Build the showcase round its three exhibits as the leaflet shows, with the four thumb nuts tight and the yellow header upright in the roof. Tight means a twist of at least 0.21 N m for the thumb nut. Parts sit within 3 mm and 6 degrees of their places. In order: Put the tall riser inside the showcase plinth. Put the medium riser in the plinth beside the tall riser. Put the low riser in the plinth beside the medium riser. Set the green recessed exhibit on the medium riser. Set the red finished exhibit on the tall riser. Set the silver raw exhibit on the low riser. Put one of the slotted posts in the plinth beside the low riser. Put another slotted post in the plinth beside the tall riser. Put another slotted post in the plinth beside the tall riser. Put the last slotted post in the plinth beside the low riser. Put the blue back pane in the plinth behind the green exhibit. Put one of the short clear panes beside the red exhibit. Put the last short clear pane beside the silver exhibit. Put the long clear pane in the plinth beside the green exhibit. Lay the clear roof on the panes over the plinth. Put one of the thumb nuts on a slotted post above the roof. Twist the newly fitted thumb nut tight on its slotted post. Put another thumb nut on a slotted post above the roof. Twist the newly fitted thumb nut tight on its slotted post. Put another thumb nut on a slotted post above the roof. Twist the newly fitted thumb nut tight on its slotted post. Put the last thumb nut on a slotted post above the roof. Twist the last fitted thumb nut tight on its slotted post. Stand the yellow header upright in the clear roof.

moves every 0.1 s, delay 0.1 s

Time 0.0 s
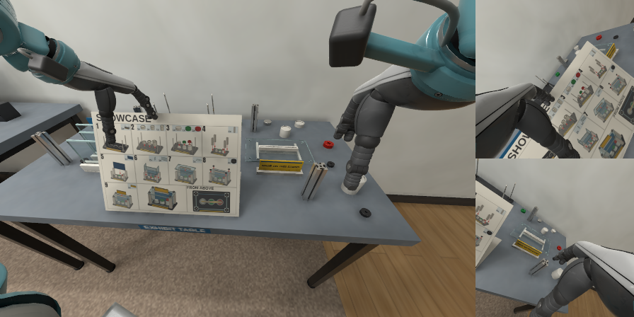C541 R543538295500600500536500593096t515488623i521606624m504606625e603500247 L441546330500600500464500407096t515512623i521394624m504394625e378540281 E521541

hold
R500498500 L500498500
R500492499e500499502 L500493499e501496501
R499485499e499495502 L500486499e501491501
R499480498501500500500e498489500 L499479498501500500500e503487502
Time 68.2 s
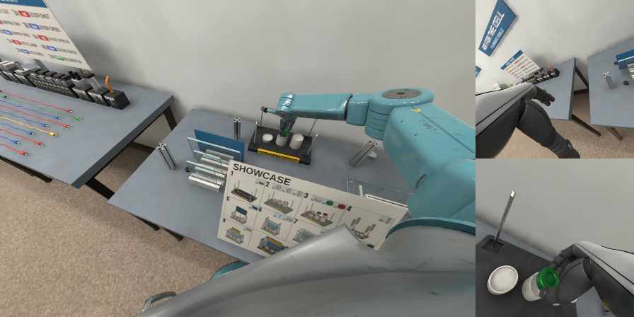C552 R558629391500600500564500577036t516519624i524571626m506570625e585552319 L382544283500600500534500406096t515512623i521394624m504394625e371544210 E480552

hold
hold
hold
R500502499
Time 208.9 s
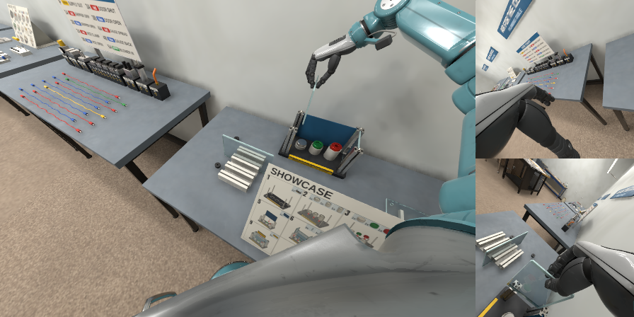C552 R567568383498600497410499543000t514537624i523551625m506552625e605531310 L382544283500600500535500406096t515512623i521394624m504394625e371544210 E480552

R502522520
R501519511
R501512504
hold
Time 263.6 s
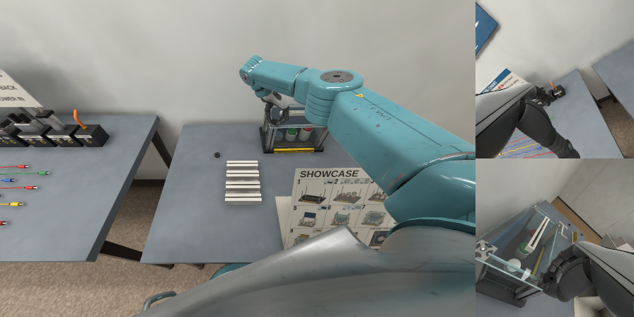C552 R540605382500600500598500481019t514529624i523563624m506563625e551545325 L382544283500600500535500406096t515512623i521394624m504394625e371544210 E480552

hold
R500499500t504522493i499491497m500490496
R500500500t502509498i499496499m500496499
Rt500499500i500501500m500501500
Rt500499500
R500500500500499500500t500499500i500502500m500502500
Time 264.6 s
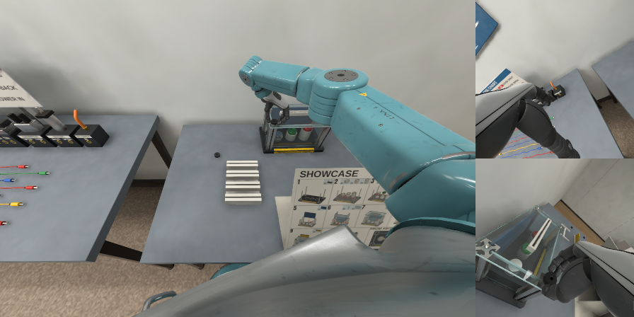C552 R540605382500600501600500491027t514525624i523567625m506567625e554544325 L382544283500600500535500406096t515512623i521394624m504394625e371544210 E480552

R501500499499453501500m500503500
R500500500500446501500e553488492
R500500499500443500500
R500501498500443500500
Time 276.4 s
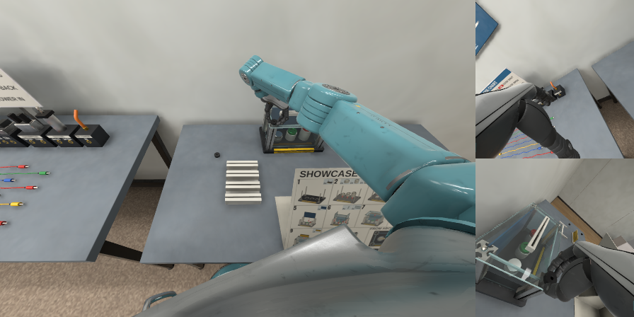C552 R540606382500600500598500481020t514529624i524564625m506564625e550552324 L382544283500600500535500406096t515512623i521394624m504394625e371544210 E480552

R500500501500491500500t500499500i500501500m500501500
R500500501500477500500t500499500e532502501
R500500500500466500500t500498500i500502500m500502500
R501501499500458500500t500498500i500503500m500502500
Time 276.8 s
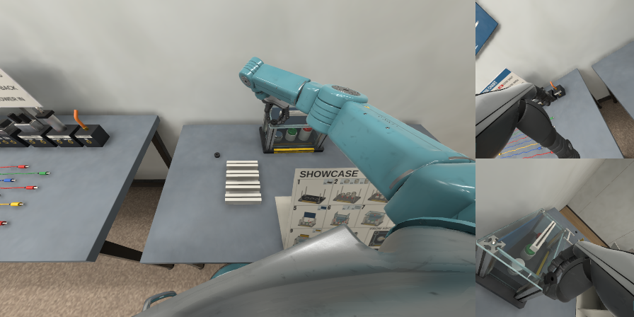C552 R540606382500600501600500502024t513527624i524565625m506566625e556552324 L382544283500600500535500406096t515512623i521394624m504394625e371544210 E480552

R501501499499451500500t500494500i500507500m500506500
R501500499499445500500t501495500e555495491
R500500499499443501500
R500500499500443501500i500501500m501501500
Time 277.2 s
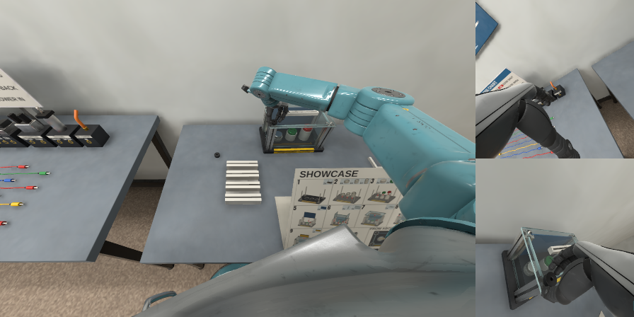C552 R540606382501600500574499568035t514522624i524572625m506572625e577552322 L382544283500600500535500406096t515512623i521394624m504394625e371544210 E480552

R501500499500443501500t501500500e549491480
R501500499500442501500
R501500500499442501500
R501500501499446501500e524490486
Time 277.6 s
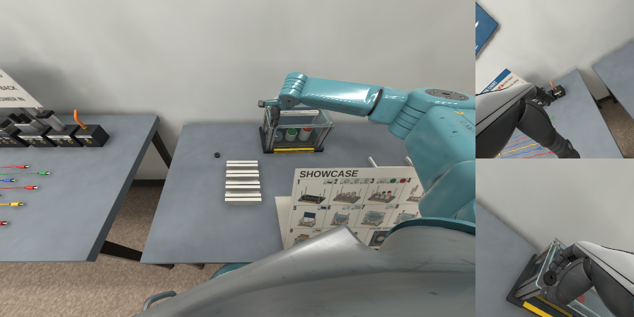C552 R540606381501600500499501600036t515521624i524572625m507572625e597549314 L382544283500600500534500406096t515512623i521394624m504394625e371544210 E480552

R501499502500453501500
R501498502500458501500
R501499502500460501500
R501500502500461501500
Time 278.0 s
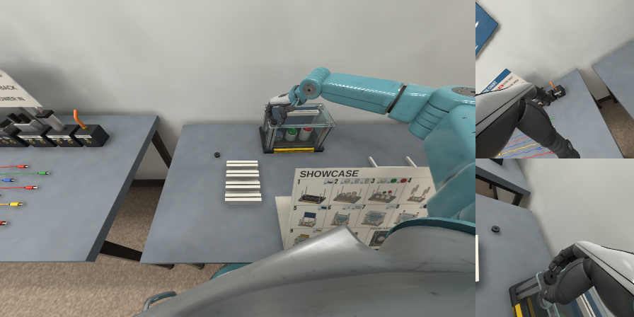C552 R541606381501600499437501578036t515521624i524572625m507572625e604546311 L382544283500600500534500406096t515512623i521394624m504394625e371544210 E480552

R500500501500460501500
R500499501500457500500
R499499501500453500500e461513519
R499500500500458501500
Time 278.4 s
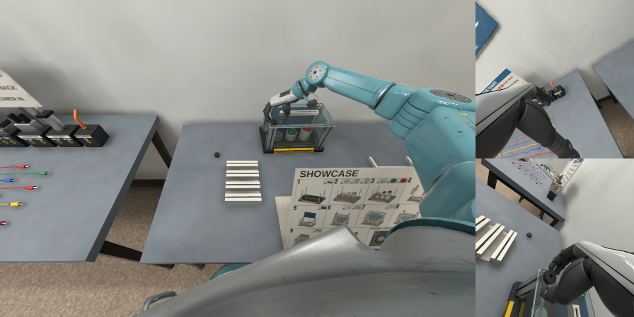C552 R541605382501600500402501520036t515521624i524572625m507572625e593551316 L382544283500600500534500406096t515512623i521394624m504394625e371544210 E480552

R499501499500476501500
hold
R500500500500499499500
hold
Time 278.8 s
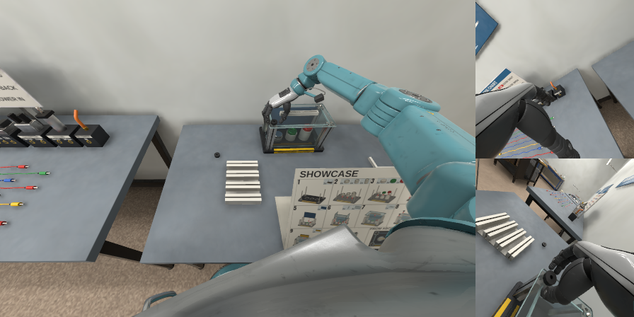C552 R540606382499600500400499499036t515521624i524572625m507572625e586552319 L382544283500600500535500406096t515512623i521394624m504394625e371544210 E480552

hold
hold
Re501496500
Re502491501
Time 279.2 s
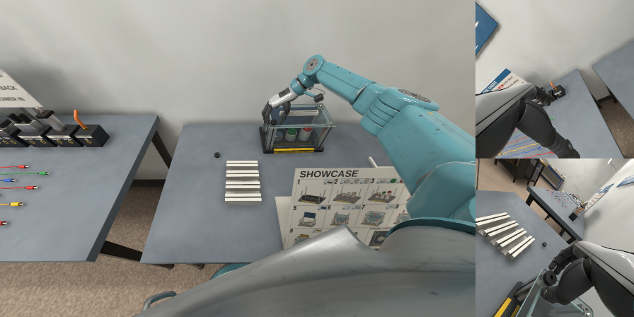C552 R540606382500600500400500499036t515521624i524572625m507572625e586552319 L382544283500600500535500406096t515512623i521394624m504394625e371544210 E480552

Re502489501
Re501488501
Re500488502
Re500488501
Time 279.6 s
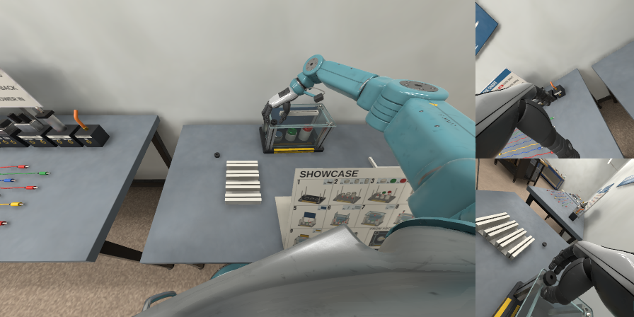C552 R540606382500600500400500499036t515521624i524572625m507572625e586548320 L382544283500600500534500406096t515512623i521394624m504394625e371544210 E480552

Re499489502
hold
Re499494500
hold
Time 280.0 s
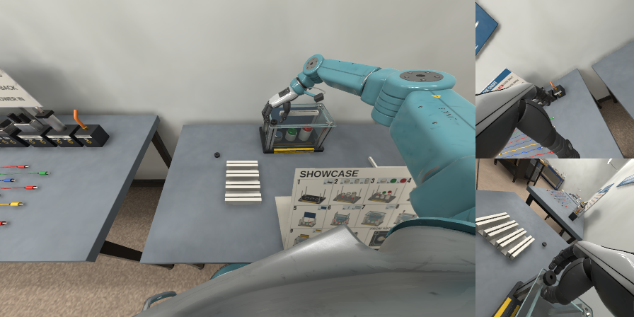C552 R540606382500600500400500499036t515521624i524572625m507572625e586543320 L382544283500600500535500406096t515512623i521394624m504394625e371544210 E480552

R500500500
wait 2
Rt500502500i500498500m500498500
Rt500505500i500495500m500495500
Rt500505500i500495500m500495500
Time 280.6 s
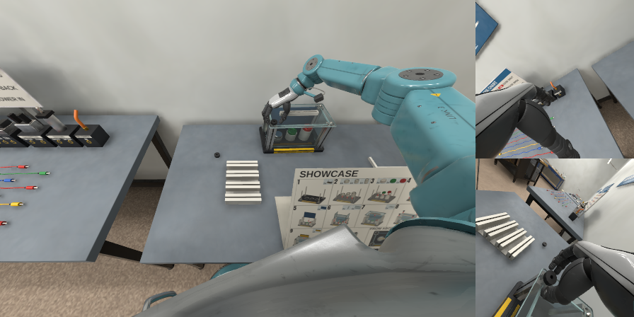C552 R540606382500600500400500499035t515522624i524572625m507572625e586543321 L382544283500600500535500406096t515512623i521394624m504394625e371544210 E480552

R500500500500501500500t500505500i500495500m500495500
Rt500504500i500494500m500495500
R501500500500502500500t500504500m500495500
R501500500500504500500t500502499i500498499m500498499
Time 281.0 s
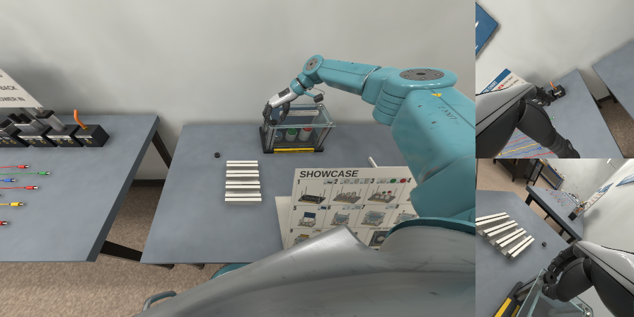C552 R540606382500600500400500500024t515527624i524566626m507566626e586543320 L382544283500600500535500406096t515512623i521394624m504394625e371544210 E480552

R501501499500508500500t501509497i499496498m499496497
R501501500500523499500t502516495i499492497m499493496
R501500500500538499500t502517495i498491498m499491497
R501499499501541500500e529480485
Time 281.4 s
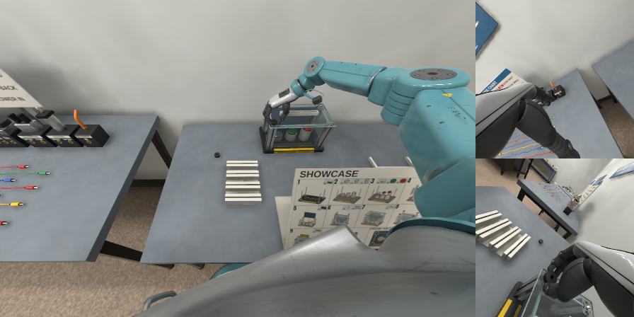C552 R540606382501600499401501516021t515529624i524565625m506565625e591541318 L382544283500600500535500406096t515512623i521394624m504394625e371544210 E480552

R501499499501536501500
R500500500501531501500i499490497
R500500500500529500500
R500500499500529500500e500486499
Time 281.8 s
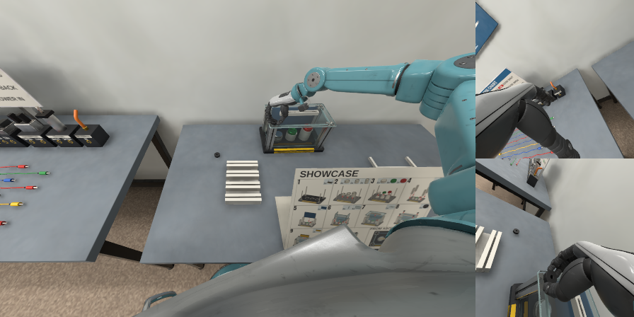C552 R540606382500600500426500568020t515530624i524565625m506564625e600531314 L382544283500600500534500406096t515512623i521394624m504394625e371544210 E480552

R500500499500530500500e501497499
R500500500500530501500e502505499
R500500500500532500500e498510502
R500500500500540500500
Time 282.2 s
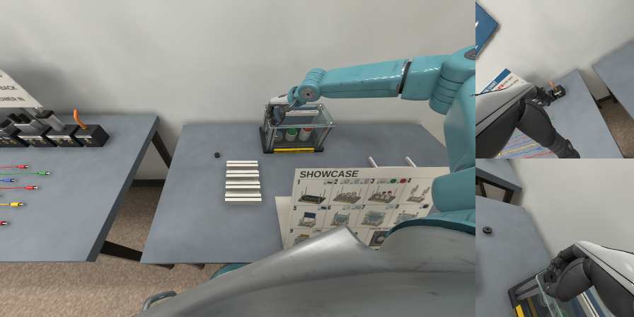C552 R540606381500600500456500590019t514530624i525565625m506564625e600531313 L382544283500600500535500406096t515512623i521394624m504394625e371544210 E480552

R500500500500550500500
R500499501500556500500
R499499501500557500500
R499500501501557500500
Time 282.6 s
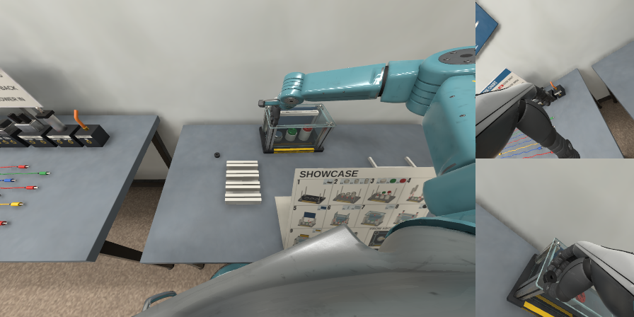C552 R540606382500600499521501598019t514530624i525564625m506564625e592534318 L382544283500600500535500406096t515512623i521394624m504394625e371544210 E480552

R500500501501557499500
R500499501500557499500e447506513
R500499501499557500500t504517495m500494497
R500499501500551500500
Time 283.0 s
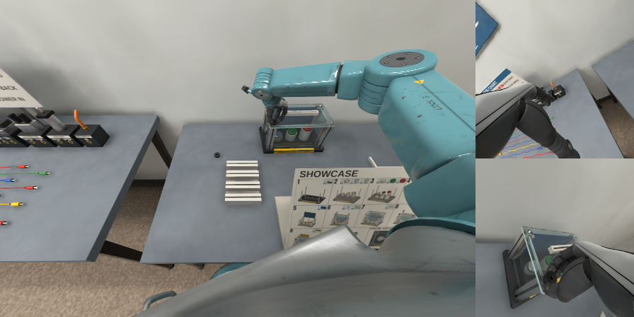C552 R540606382500600500586500552019t514529624i525563625m506564625e573537325 L382544283500600500535500406096t515512623i521394624m504394625e371544210 E480552

R500499501500543500500
R500499501500537500500
R500499500500524500500
hold
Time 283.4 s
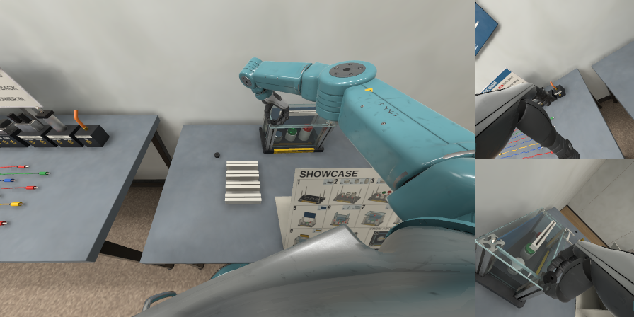C552 R540606382500600500599500489019t513529624i525563625m506564625e553543325 L382544283500600500535500406096t515512623i521394624m504394625e371544210 E480552

hold
hold
hold
Rt503509498i499496499m500496499
R500500501500496500500t500501500i500499500m500499500
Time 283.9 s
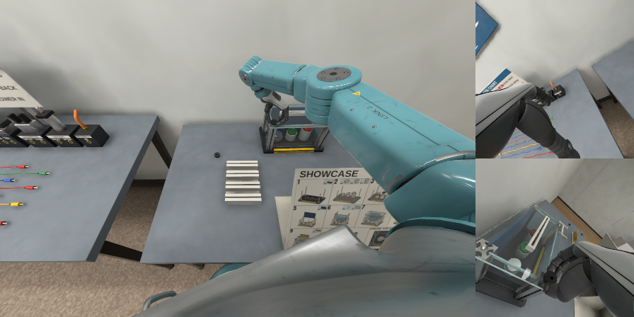C552 R540606382500600500598500481019t514529624i525564625m506564625e550544325 L382544283500600500534500406096t515512623i521394624m504394625e371544210 E480552

R500500501500483500500t500499500i500501500m500501500e522489502
R501500500500470500500t500498500i500501500m500502500
R501500500500462500500t500498500i500502500
R500500500500454500500t500498500i500503500m500502500
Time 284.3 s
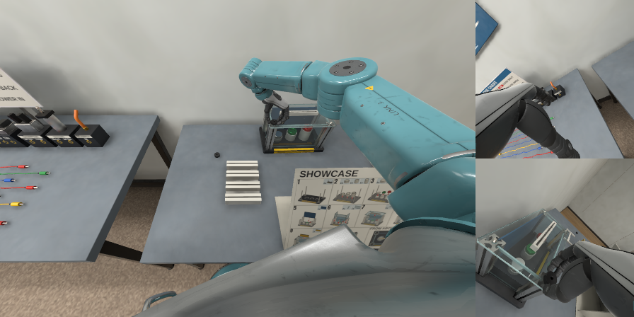C552 R540606382500600500600500503024t514527624i525565625m506566625e558540326 L382544283500600500534500406096t515512623i521394624m504394625e371544210 E480552

R500500499500447501500t500495500i500506500m500505500e550484494
R501500498499443501500t501495500i499505500m500505500
R501500498499443500500t501497500i499504500
R500500499500443500500m501502500e549494482
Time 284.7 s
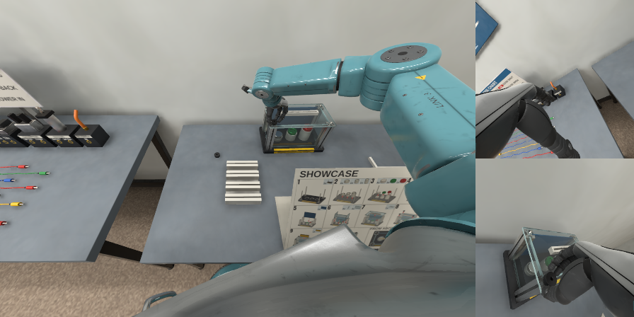C552 R540606382500600500572500569033t514522624i525570625m506570625e578535323 L382544283500600500534500406096t515512623i521394624m504394625e371544210 E480552

R500501500500443501500
R501500500500444501500
R502500500499447501500e529496483
R501500501500455501500
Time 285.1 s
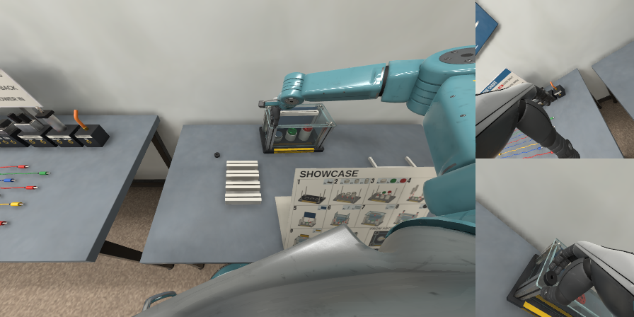C552 R540606381501600500498500600035t515522624i524572625m507572625e596534316 L382544283500600500534500406096t515512623i521394624m504394625e371544210 E480552

R501499502500463501500
R501500501500468500500
R501500502500469500500
R500500502500468500500
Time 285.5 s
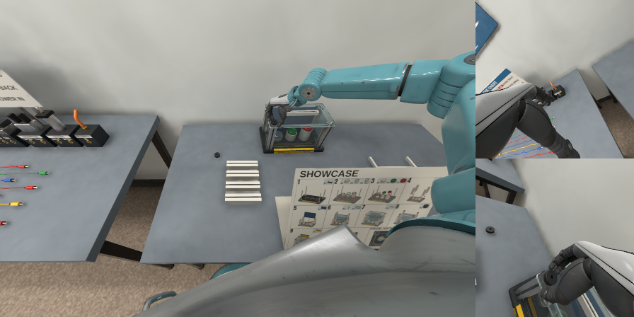C552 R540606381501600499444501583035t515522624i524572625m507572625e601533313 L382544283500600500535500406096t515512623i521394624m504394625e371544210 E480552

R500500501500467500500e496524503
R500500500500467501500
R501500500500462500500e482528509
R500499501500454500500
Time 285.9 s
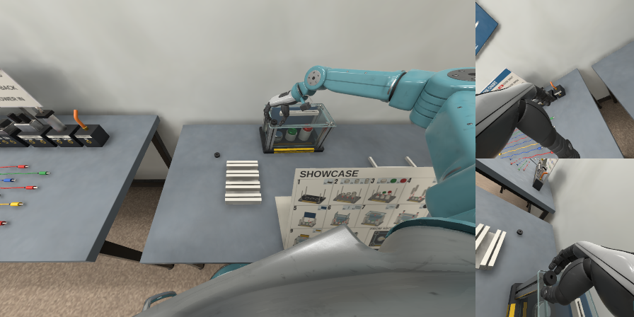C552 R540606382501600499413501549035t515522624i524572625m507572625e599541314 L382544283500600500534500406096t515512623i521394624m504394625e371544210 E480552

R500502500500458500500
R498500500500477501500
R499499500500493500500
R501499500
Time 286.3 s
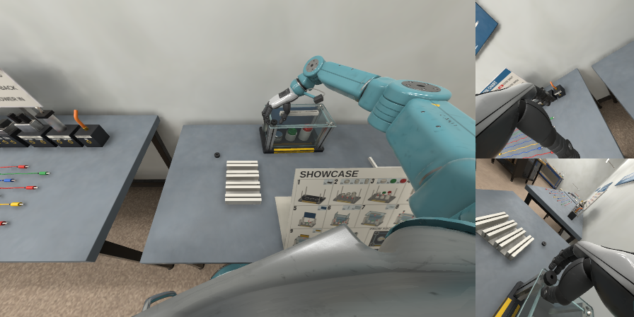C552 R540606382499600499400499499035t515522624i524572625m507572625e587548320 L382544283500600500535500406096t515512623i521394624m504394625e371544210 E480552

hold
hold
hold
Rt500505500i500495500m500495500
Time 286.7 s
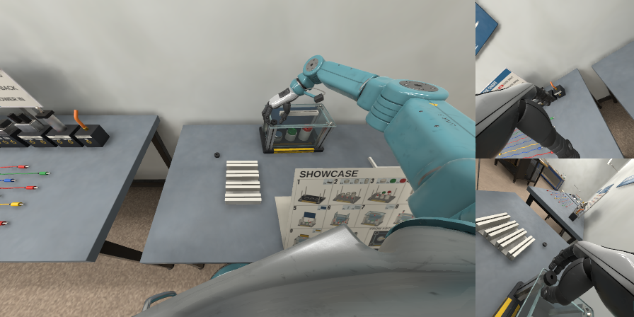C552 R540606382500600500400500499035t515522624i524572625m507572625e586548320 L382544283500600500535500406096t515512623i521394624m504394625e371544210 E480552

hold
Ri500495500m500495500
R499500500500501500500t500504500i500495500m500495500
Ri500495500m499500500
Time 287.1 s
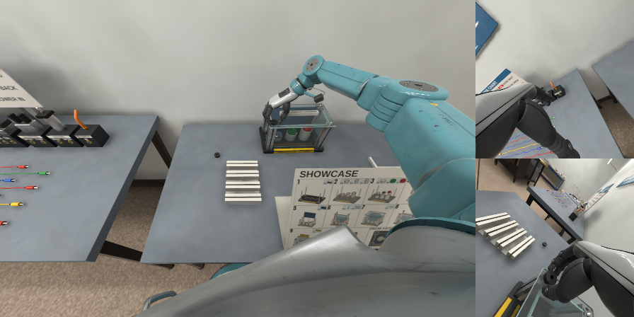C552 R540606382500600500400500499026t515526624i524567625m507567625e586548320 L382544283500600500535500406096t515512623i521394624m504394625e371544210 E480552

R501501500500502500500t500503500m500501500
R501501500500504500500i500498499m500497499
R501500500500508500500t501509498i499495498m500493498
R501501500500523499500
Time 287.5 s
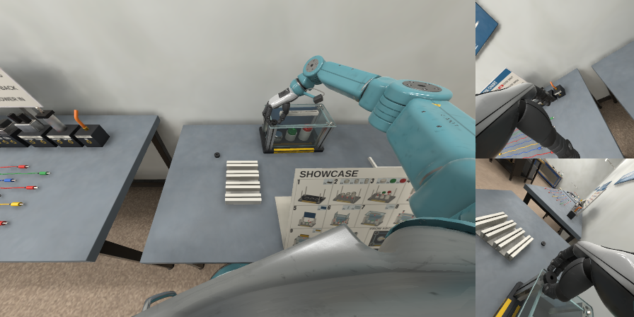C552 R540606382500600500400500504023t515528624i524565626m507566625e588548319 L382544283500600500535500406096t515512623i521394624m504394625e371544210 E480552

R501501500500538499500t502510497i499494498
R501500500501543500500t502512496i499493498m500495498
R501500500501541501500t502513496m500493498
R501500500500538501500t502514496i498491498m499492497
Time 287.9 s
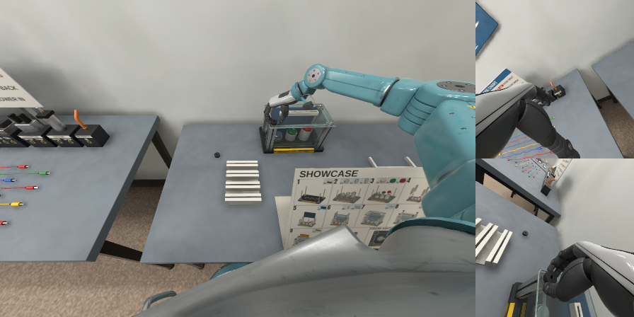C552 R540606382501600500414501552020t515530624i524565625m507565625e599545314 L382544283500600500534500406096t515512623i521394624m504394625e371544210 E480552

R500500499500537501500t502515495
R500500499500537500500
R500500500500537500500
R500500500500540500500
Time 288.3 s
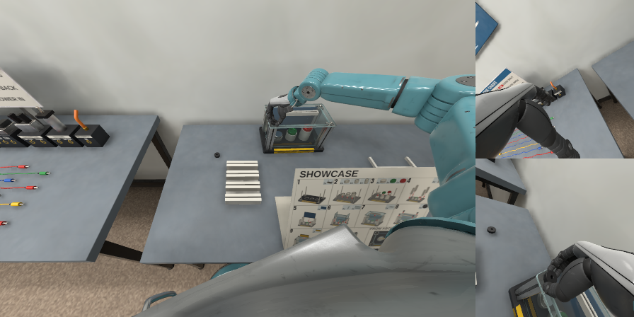C552 R540606381500600499453501588020t515530623i524565625m506565625e603542311 L382544283500600500535500406096t515512623i521394624m504394625e371544210 E480552

R500500500501546500500
R500500501501552500500
R499500501500556500500
R499499501500557500500e456504521
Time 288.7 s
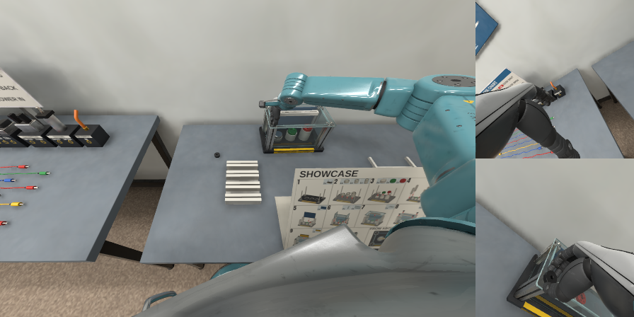C552 R540606382500600500518500598020t515530623i524564625m506564625e597543315 L382544283500600500535500406096t515512623i521394624m504394625e371544210 E480552

R500499501500557500500
R500499501500557500500
R500500501500557499500e445507513
R500499501500554499500
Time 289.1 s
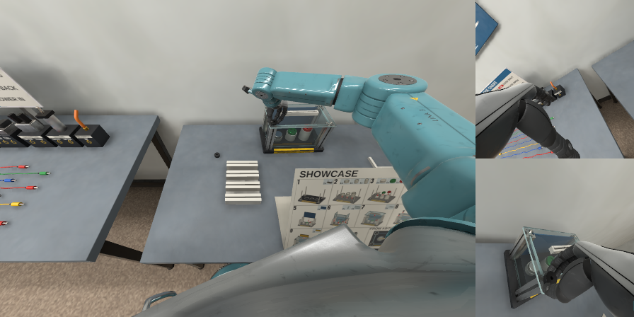C552 R540606382499600500585500553020t514529624i524563625m506564625e578546323 L382544283500600500535500406096t515512623i521394624m504394625e371544210 E480552

R500499501500547500500
R500499501500540500500
R500499500500532500500
R500499500500519500500
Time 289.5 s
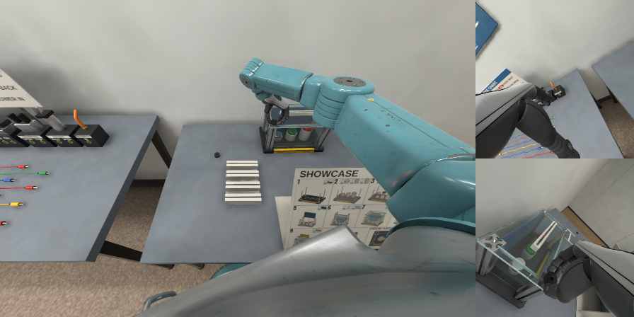C552 R540606382500600500600500491020t514529623i524563625m506564625e557548325 L382544283500600500535500406096t515512623i521394624m504394625e371544210 E480552

hold
hold
hold
hold
hold
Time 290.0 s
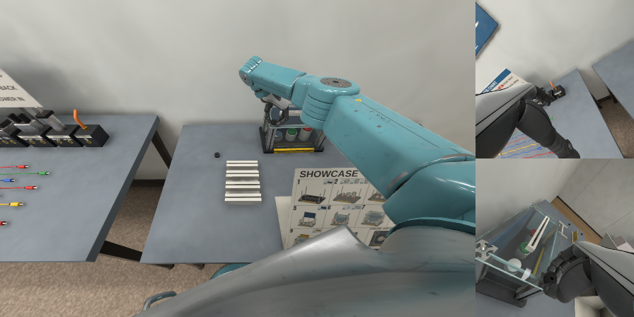C552 R540606382500600500598500480020t514529623i524563625m506564625e550548324 L382544283500600500534500406096t515512623i521394624m504394625e371544210 E480552

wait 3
R500499500500499500500t502511497i499495498m500496498
R500499500500496500500t501502500i500499500m500499500
R500499501500483500500t500499500i500501500m500501500
R500499501500470500500t500499500i500501500m500501500e539495502
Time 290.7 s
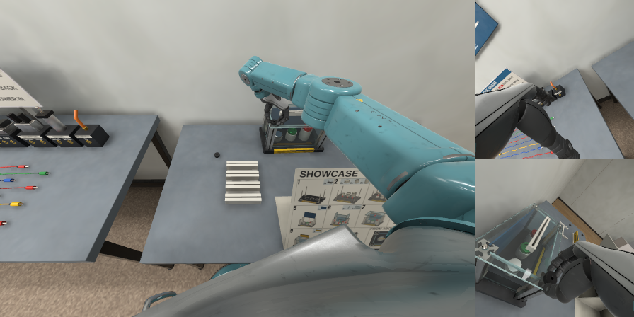C552 R540606382500600500599500486021t514528624i524565625m505565625e554548325 L382544283500600500535500406096t515512623i521394624m504394625e371544210 E480552

R500499500500462500500t500498500i500502500m500502500
R500500499499454500500t500498500i500502500m500502500
R500500499499447501500t500495500i500506500m500506500
R501500499500443501500i500506500e555491488
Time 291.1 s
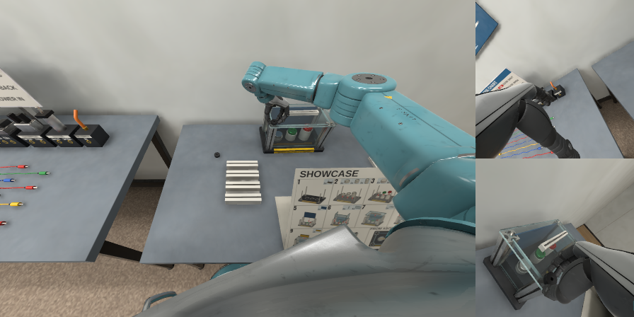C552 R540606382501600500594499535025t514526624i524566625m505567625e569546324 L382544283500600500534500406096t515512623i521394624m504394625e371544210 E480552

R501500499500443501500t501497500m501504500
R500501499500443500500
R500501499499443500500
R501500500499443501500e537494480
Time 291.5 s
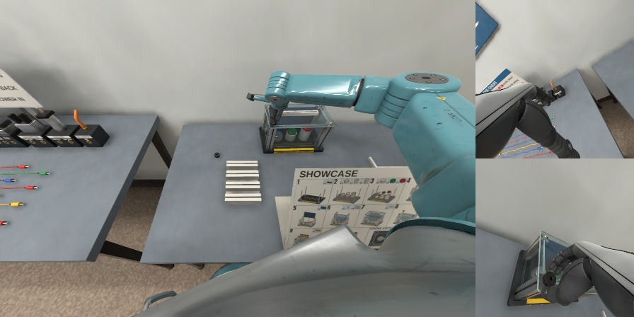C552 R540606382501600500528500596035t515522624i524572625m506572625e595544317 L382544283500600500534500406096t515512623i521394624m504394625e371544210 E480552

R501500500499445501500
R501499501500452501500e517492489
R501500501500459501500
R501499502500464501500
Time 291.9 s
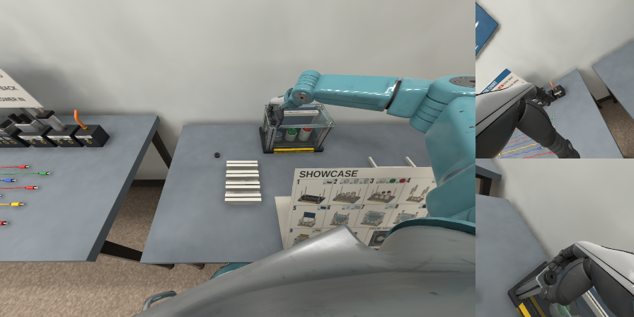C552 R540606381501600499456501590035t515522624i524572625m506572625e603541312 L382544283500600500534500406096t515512623i521394624m504394625e371544210 E480552

R501500502500465501500
R500500502500464501500
R500500501500464500500
R500499501500461500500e479522511
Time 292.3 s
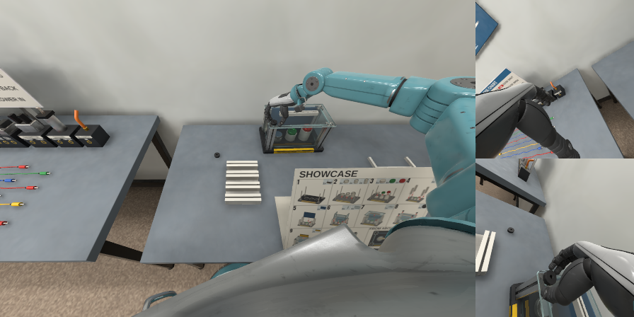C552 R540606382501600499421501562035t515522624i524572625m506572625e601543312 L382544283500600500535500406096t515512623i521394624m504394625e371544210 E480552

R500500501500455500500
R500502500500457501500
R499500500500473501500
hold
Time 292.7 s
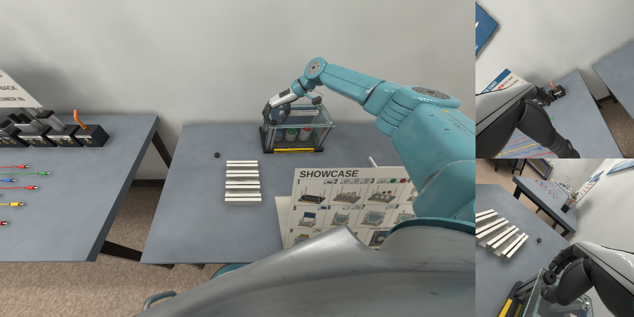C552 R540606382500600500400500507035t515522624i524572625m506572625e589550318 L382544283500600500535500406096t515512623i521394624m504394625e371544210 E480552

R500499500
hold
hold
hold
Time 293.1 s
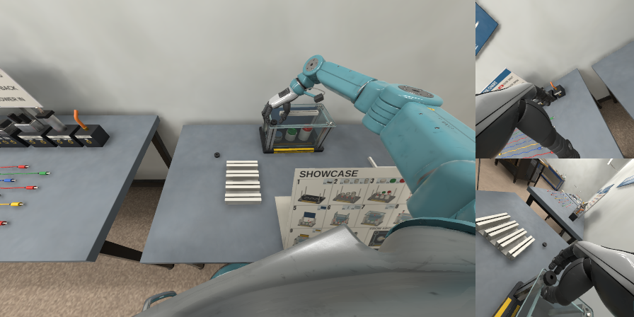C552 R540606382500600500400500499035t515522624i524572625m506572625e586550320 L382544283500600500534500406096t515512623i521394624m504394625e371544210 E480552

hold
R500501500
hold
hold
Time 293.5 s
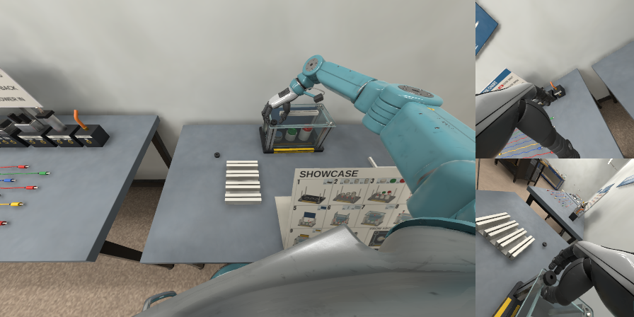C552 R540606382500600500400500499035t515522624i524572625m506572625e586550320 L382544283500600500535500406096t515512623i521394624m504394625e371544210 E480552

hold
Rt500503501i500496500m500496500
R501500499t500509501i500495500m500495500
R501500499500501500500t500504500i500495500m500495500
Rt500505500i500494500m500495500
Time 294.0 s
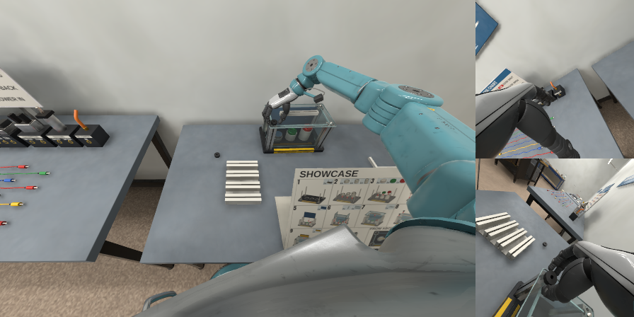C552 R540606382500600500400500499027t515527625i524568626m506568625e586550319 L382544283500600500535500406096t515512623i521394624m504394625e371544210 E480552

Rt500504500i500494500m500499500
R500500500500501500500t501505499i500498499m500498499
R501500500500504500500t501511497i499496498m500495498
R501500500500509500500t501512496i499495498m500494498
